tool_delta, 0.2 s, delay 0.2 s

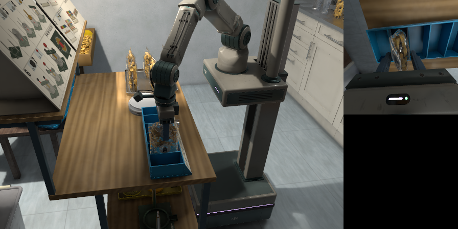R -17 622 834, -1 100 0, -15 0 99, 49. Base. Camera 747, 1 55 84, 100 -1 0

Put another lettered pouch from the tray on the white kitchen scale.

R500503436500500501500 B500500500
